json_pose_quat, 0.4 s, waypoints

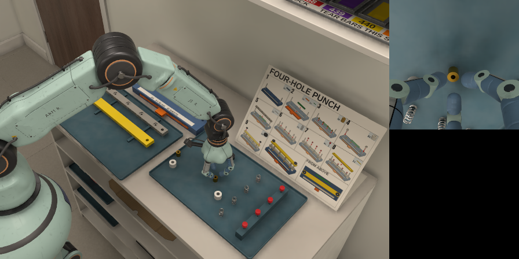R 504 -279 51, 0 -1 -100, 100 2 0, 21, tips 0 -19 147, 16 9 146, -16 9 147. Base. Camera -131 -816 1125, 49 48 -73, 70 -71 0
{"arm": {"position": [0.504, -0.279, 0.051], "rotation": [0.001, 0.700, 0.714, -0.004], "gripper": 0.021, "thumb": [0.000, -0.019, 0.147], "index": [0.016, 0.009, 0.146], "middle": [-0.016, 0.009, 0.147]}, "base": [0.000, 0.000, 0.000]}

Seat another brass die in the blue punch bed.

{"arm": {"position": [0.503, -0.279, 0.024], "middle": [-0.016, 0.009, 0.146]}}
